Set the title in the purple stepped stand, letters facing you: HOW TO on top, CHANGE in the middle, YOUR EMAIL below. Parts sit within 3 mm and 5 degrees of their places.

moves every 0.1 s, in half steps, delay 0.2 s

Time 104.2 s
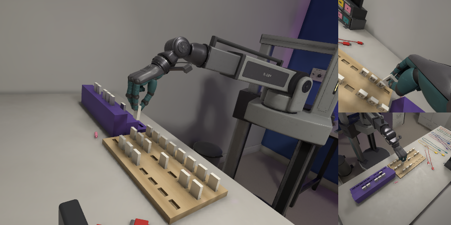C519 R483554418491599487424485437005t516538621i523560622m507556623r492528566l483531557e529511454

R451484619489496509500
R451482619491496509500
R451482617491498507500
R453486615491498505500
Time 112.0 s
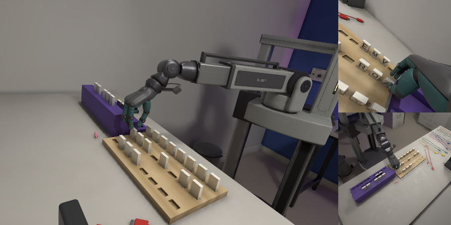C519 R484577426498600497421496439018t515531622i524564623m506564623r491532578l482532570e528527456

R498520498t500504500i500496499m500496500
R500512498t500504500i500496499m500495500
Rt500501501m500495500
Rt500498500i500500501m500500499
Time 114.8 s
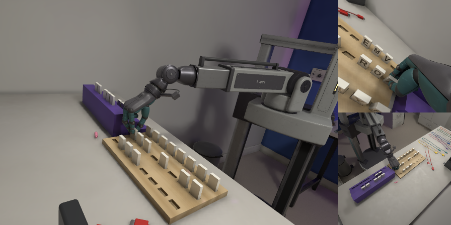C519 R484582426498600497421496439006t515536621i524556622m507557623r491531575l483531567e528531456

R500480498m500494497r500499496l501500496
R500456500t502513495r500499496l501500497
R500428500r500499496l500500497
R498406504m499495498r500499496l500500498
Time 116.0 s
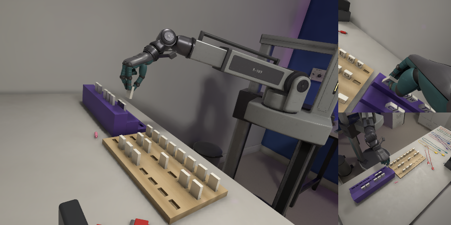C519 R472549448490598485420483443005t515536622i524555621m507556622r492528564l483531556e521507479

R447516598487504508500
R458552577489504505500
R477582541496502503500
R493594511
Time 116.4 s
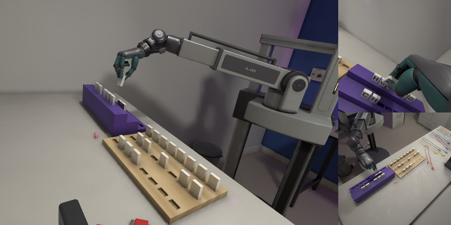C519 R459547472483595473420471448005t515536622i524555621m506556622r492528564l483531556e513510502

R500578498
R501554496
R501526496t502515495i498493498m499493497
Rt502512495i498494498m499494497
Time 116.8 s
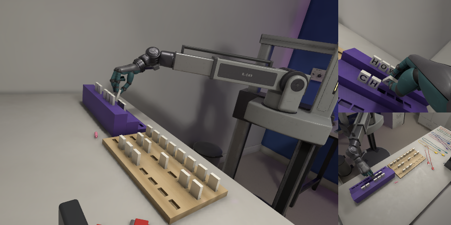C519 R456565478481594471420468449005t515536622i524555621m506556622r492528564l483531556e510527508

hold
hold
hold
hold
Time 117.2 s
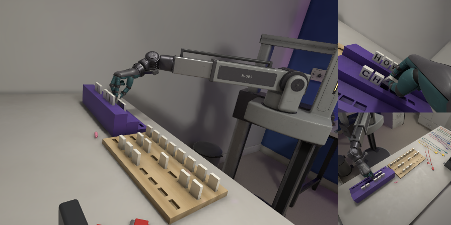C519 R456569478481594471420468449006t515535622i524556621m506556622r492528564l483531556e511529508

hold
R501500496
hold
hold
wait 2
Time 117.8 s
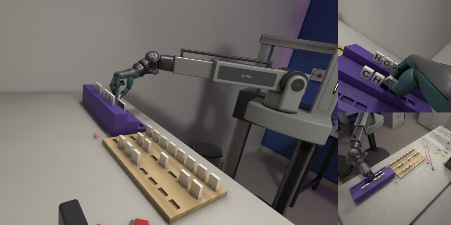C519 R456569478481594471420468449006t515535621i524556621m506556622r492528564l483531556e511529507

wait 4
R500500500500500498500
R499500504503498492500
R499500504505498493500
R500504500502500496500
R502506498
R502506498
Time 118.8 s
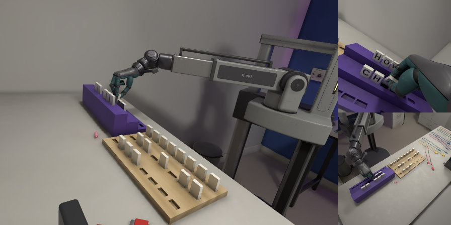C519 R457569479485595473419472448006t515535621i524556621m506556622r492528564l483531556e509528508

R502506500
R502506502
R502504502502500498500
R498504500505498493500
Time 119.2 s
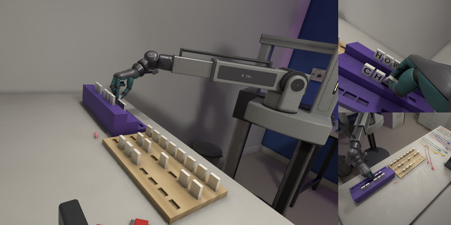C519 R457570479485595473419472448006t515535621i524556621m506556622r492528564l483531556e510529508

R495504495509498489500
R493504491516498488500
R492502487522498489500
R494504487522498489500
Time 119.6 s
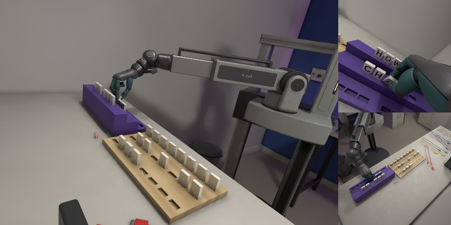C519 R457571479490597476418478446006t515535621i524556621m506556622r492528564l483531556e507528507

R496506487519498490500
R496506487517500494500
R497504490515500496500t501512496m500495498
R499502494
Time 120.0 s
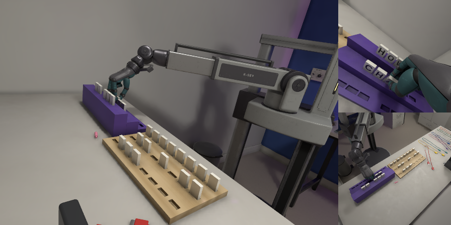C519 R456573477499600492418495443006t515535621i524556621m506556622r492528564l483531556e501524499

R501500496504500501500
hold
hold
R502502498491500511500t501511496i499495498m500495498
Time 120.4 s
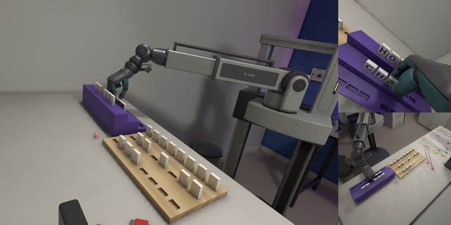C519 R456573477500600498418499443006t515535622i524556621m506556622r492528564l483531556e501523497

R504502501486500518500t500504498i500498499m500498499r500500499
R504500501490500513500t500499500i500500501m500501500r500499500
R500502498r499500500
R498502498500500502500t500499500i500501500m500501500r500501500
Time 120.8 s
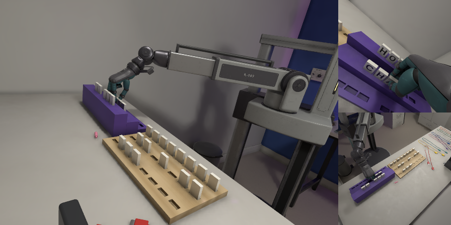C519 R456573477493599493418490443006t515535621i524556621m506557622r492528564l483531556e505525499

Rt500499500m500501500r500501500
Rt500498500i500502500m500502500
Rt500496500i500504501m500504500r500500499
R500488498i500504500m500505500r500500502l500500502
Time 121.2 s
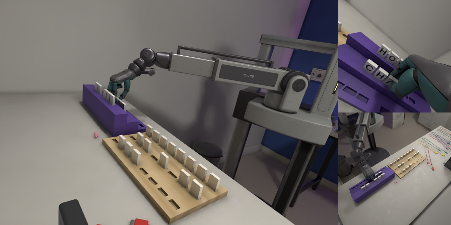C519 R456573477490599491419487443010t515533622i524558622m506558623r492529565l483531556e506526500

R501470496t500499500i500504500m500504500r500500505l500500508
R512456485i500503500r500499506l500500506
R528446467500500498500m500501500r499502508l500501508
R549456446502498498500i500502500m500501500l499501505
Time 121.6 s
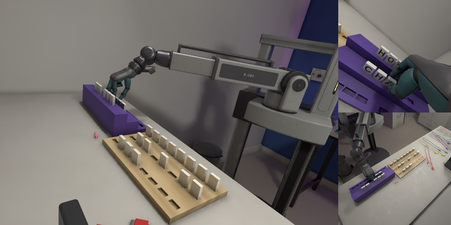C519 R456570477490599491419487443018t514530622i524562623m506563623r492529567l483531559e506524500

R568480426502498498500r499502505l499501504
R578500413502498496500r500501503l500501502
R578508411502498496500l500500504
R578510413502498496500
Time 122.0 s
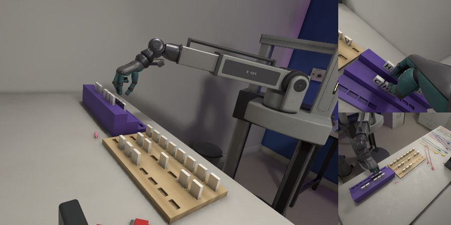C519 R466562466491599492419488442019t515531622i524564623m506564623r491531576l482532567e516516490

R580510413502498496500
R580510413502498496500
R578510411502498496500
R578510413502498496500
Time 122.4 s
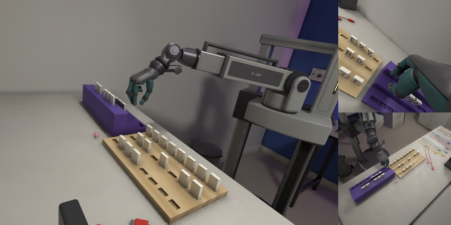C519 R484564446494600494420492441019t515531622i524564623m506565623r491531578l482532570e531517474

R577512415502498496500
R570524422501498496500
R556540437501498496500
R536548458500498498500
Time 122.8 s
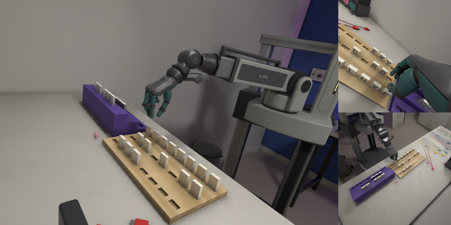C519 R502566427496600497420495440019t515531622i524564623m506565623r491531578l481532570e547518458

R515544480
R505530493
R500512498
hold
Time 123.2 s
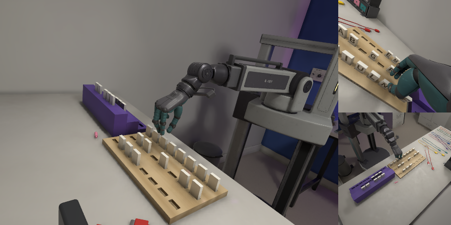C519 R511575418497600497421496439019t515531622i524564623m506565623r491531578l481532570e553526450

hold
hold
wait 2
R498500502
hold
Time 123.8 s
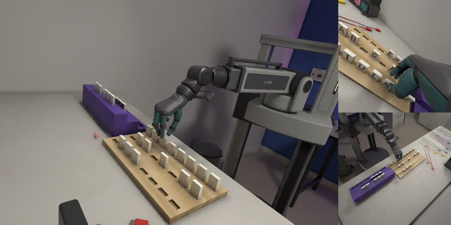C519 R511577417497600497421496439019t515531622i524564623m506565623r491531578l481532570e554527450

hold
R498504498
R500514498t500503500i500497500m500497500
R500522500t500504500i500496499m500496500
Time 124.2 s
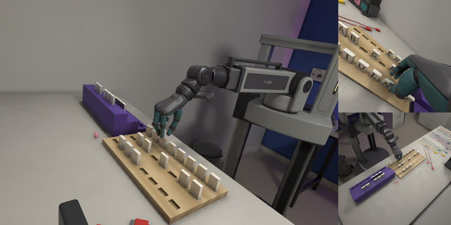C519 R511577418497600497421496439019t515531622i524564623m506565623r491531578l481532570e553527451

R500524500t500504500i500496499m500496500
R498520500t500504500i500497499m500496500
R498512498t500503500i500499500m500496500
Rt500503500i500500501m500496500
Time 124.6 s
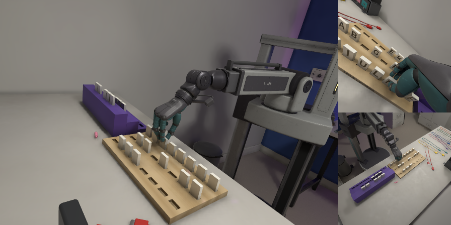C519 R511582418497600497421496439010t515535622i524560622m506560623r491531578l481532570e553531451

Rt500498500m500501500
R500500500i500499500m500501500
Ri500497499
Ri500495499
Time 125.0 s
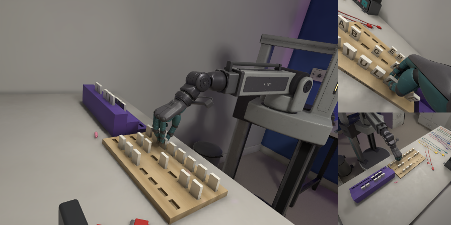C519 R511582418497600497421496439010t515535622i524560622m506559623r491531578l481532570e553531451

hold
Ri500501500
Rt501505499i499500500m500498499
Rt502512497i499496499m499494498r500499497l501500498
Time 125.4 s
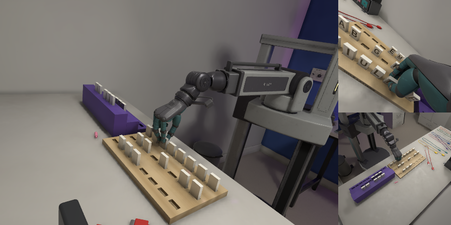C519 R511582418497600497421496439010t514533622i524557622m506559623r491531578l481532570e554531451

Rt502518493i498492497m499491496r500499496l502499496
Rt502517493i498491497m499491496r500499496
Ri498490497r500499496l502500496
R498498498r500499496l502500496
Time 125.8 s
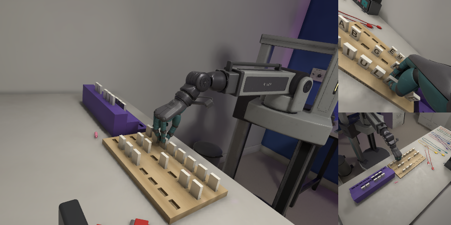C519 R511582418497600497421496439005t515537621i523557622m506557622r492530575l483531567e554531451

R498482498r500499496l501500496
R498460500r500499496l501499496
R496434503t502517493i498492497r500499496l500499496
R491414511r500499496
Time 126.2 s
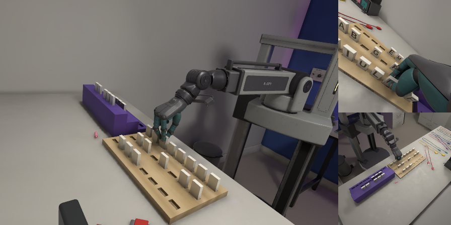C519 R511579418497600497421496439005t515536621i523556621m506557622r492529571l484531562e553530451

R469414536498500500500r500499496l500500498
R444426563496502501500
R427448581491502505500r500500497l500501499
R420466589491502507500
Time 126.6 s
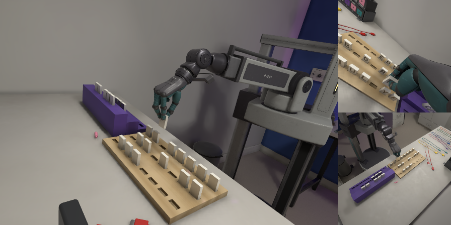C519 R506561424497600496421495439005t514536621i523556621m506557622r492528567l483530558e551516454

R418476592489502507500
R420478593489504507500r500501498
R420478593489504507500
R420478593489504509500
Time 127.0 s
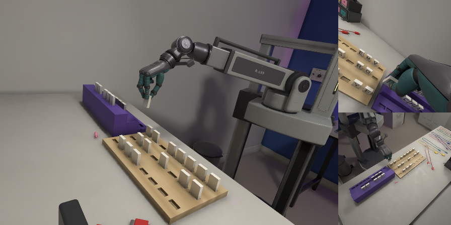C519 R488553443493599488420487441005t514536621i523556621m506557622r492528565l483531557e538511472

R420478593489504509500
R420478591489502507500
R420480591489502507500
R420486591489504507500
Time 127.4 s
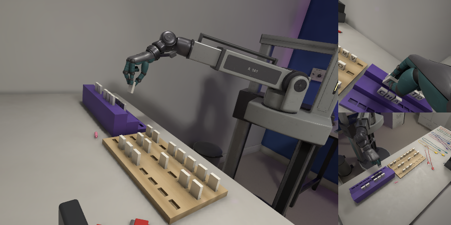C519 R470548464487597479420477445005t514536621i523556621m506557622r492529565l483531557e524509491

R430516578491504507500
R444552563493502505500
R467580536
R489592511
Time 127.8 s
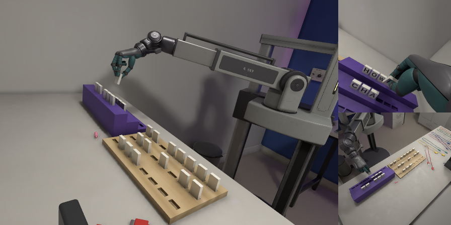C519 R454549483482594472420469449005t514536621i523556621m506557622r492529565l483531557e509511510

R500578498
R502554496
R501528496
R501508496
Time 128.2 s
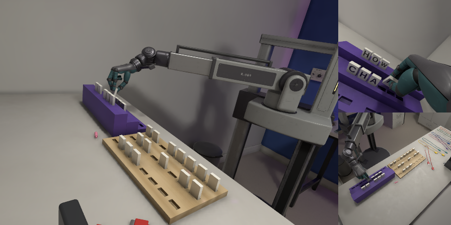C519 R451567486481594471420468449005t514536621i523556621m506557622r492529565l483531557e505526515

hold
hold
hold
hold
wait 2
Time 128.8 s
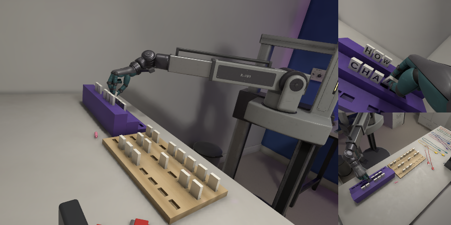C519 R451569486481594471420468449005t514536621i523556621m506557622r492529565l483531557e505529515

hold
R501500496500502500500
R501504494499506496500
R503506494497508494500
R504506499
R504506501
R502504502t501517493m500492497r500500498l501500500
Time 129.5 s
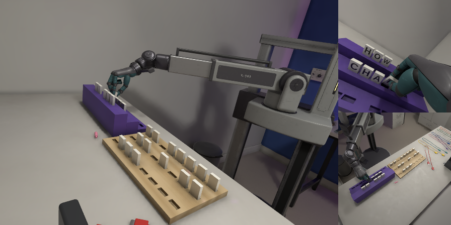C519 R452570486483594471417470453005t514536621i523556621m506557622r492529565l483531557e506530514

R500504502502498498500
R496504499505498493500
R495502495511498489500
R493502491518498488500
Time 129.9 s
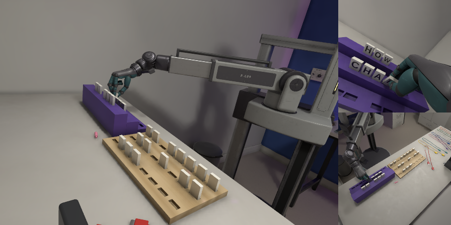C519 R452571487483594471417471452005t514536621i523556621m506557623r492529564l483531556e506531515

R494504487522498487500
R494504487522498489500
R494506487519500490500
R496506487517500494500
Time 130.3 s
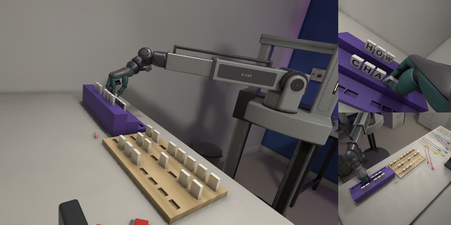C519 R451572486492598482416484448005t514536621i523555621m506557623r492529564l483531556e501526510

R499506490514498498500
hold
R501502496
hold
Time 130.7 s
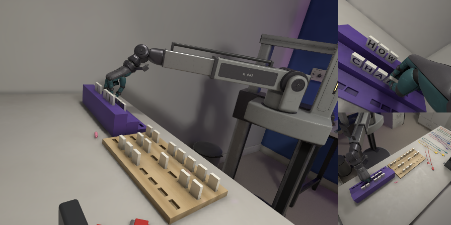C519 R451573484497600494416495446005t514536621i523555621m506557623r492529564l483531556e498524504

hold
R502502498493500509500t501510497i500496499m500495498r500500499
R504502501488502519500t500501500i500499500m500499500r500500499
R502502500490502515500t500499500i500501500m500501500r499500500
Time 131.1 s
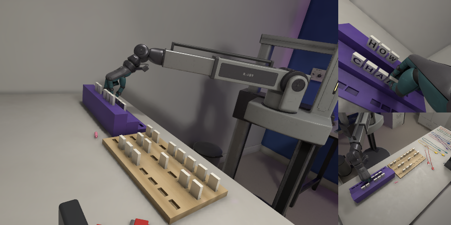C519 R451573484495600494416492446005t514536621i523556621m506557623r492529564l483531556e500525504

Rr499500500
Rt500500499i500501500m500501499r500500499
Rt500499500m500501500r500500499
Rt500496500i500504501m500505500
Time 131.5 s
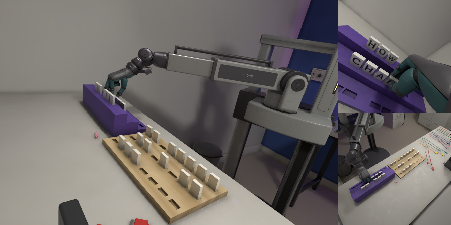C519 R451573484488599489416484448009t513534622i523557622m506559623r492528564l483531556e503527505

R500488498t501494500i500507501m500505500r500500504l500500506
R500468498t501496500r499501509l500500505
R508446487t501499500m500502500l499501509
R520430468502498500500t501501500l500500505
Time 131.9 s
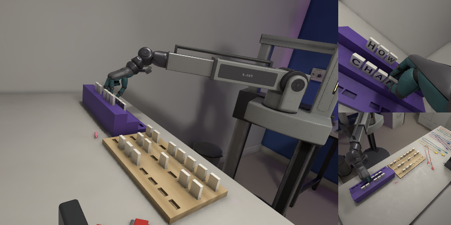C519 R451570484488599489416484448019t514529622i523563623m506564623r492529569l483531560e503524506

R538442440502498498500r500501503l500501504
R554474412502498498500r500501503l500501502
R566498395502498496500r500501503l500501502
R568508392502496496500l500501502
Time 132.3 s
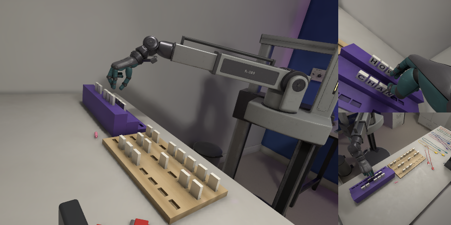C519 R457559475489599490417485447019t515530622i523564623m506564623r492530575l482531565e507515500

R566510391r500501502l500501504
R566510393502496496500
R568510394l500500502
R566510393502496496500l500500501
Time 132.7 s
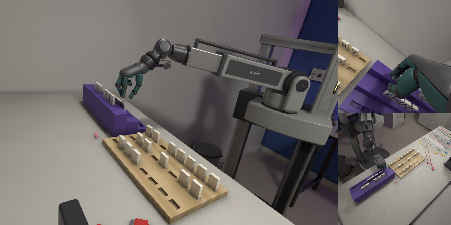C519 R472561451491599492418488445019t515530622i523564623m506564623r492531578l482533569e520515480

R566512391502496496500l500500501
R566512393502496496500
R568510394502496496500
R568510394502498496500
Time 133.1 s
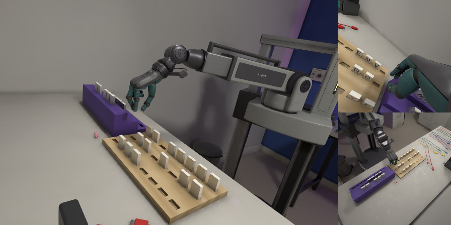C519 R487563427493600495419491442019t515530622i523564623m506564623r492531578l482532570e532516460

R566510393501498496500
R566512395501496496500
R560522405
R549538419502498496500
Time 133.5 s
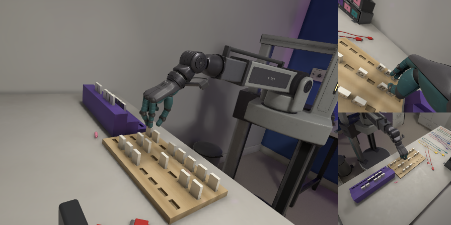C519 R504566401496600497420495440019t515530622i523564623m506564623r492531578l482532570e547518436

R531548447
R513546479
R502534496
hold
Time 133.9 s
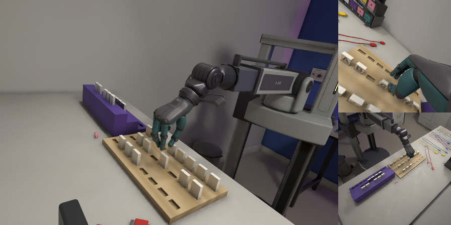C519 R512574389498600498420497440019t515530622i523564623m506564623r492531578l482532570e552523426

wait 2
R498500500
hold
R496502501
hold
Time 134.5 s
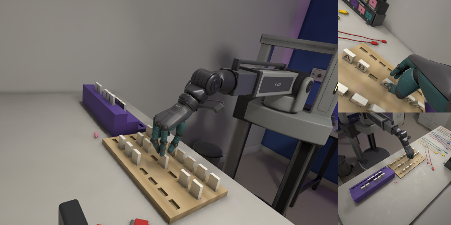C519 R512577389498600498421497439019t515530622i523564623m506564623r492531578l482532570e552526426

hold
R500502500i500499500
R500512500t500503500i501495499m500496500
R500522500t500504500i501494499m500495500
R498524500t500504500i500495499m500495500
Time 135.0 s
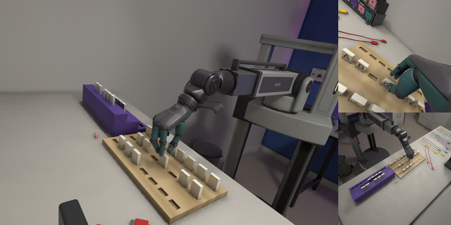C519 R512577390498600498421497439019t515530622i523564623m506564623r492531578l482532570e552528426

R498522500t500504500m500495500
Rt500503500i500497499m500495500
R500504500t500499500i500496499m500495500
Ri500501500m500501500
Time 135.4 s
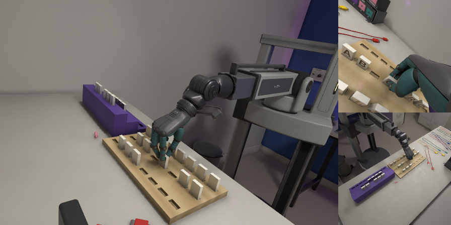C519 R512582390498600498421497439009t515534622i524558622m506559623r492531578l482532570e552531426

Rt501507497i499500500m500497498r500500498
Rt502516495i499497499m499495497r500499496l501499497
Rt502519493i498493498m499491496l501499496
Rt501516494i498492498r500499496l502499496
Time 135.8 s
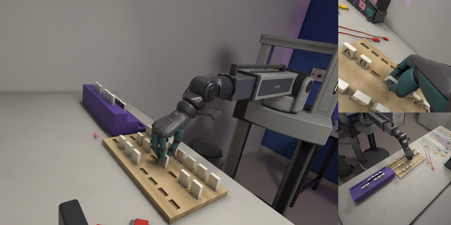C519 R512582390498600498421497439008t515534621i524558622m506557623r492531578l482532570e552531426

Ri498491497r500499496l502499496
R498496500r500499496l501499496
R498480500r500499496l501499496
R498460502r500499496l501499496
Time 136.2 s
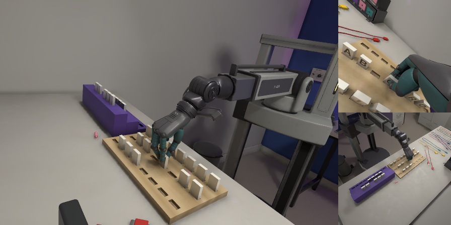C519 R512582390498600498421497439005t515537621i523558622m506557623r492530574l483531565e552531426

R488438517i499492498r500499496
R475424539r500499496l500500498
R457434567498500502500r500499496
R443452587496500503500
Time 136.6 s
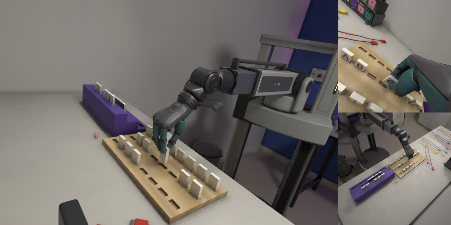C519 R511574391498600498421497439005t515537621i523558622m506557623r492529570l484530560e551524427

R435466599494500503500r500500496l500501499
R435476601494500503500
R435480603493502505500
R435478603491502505500
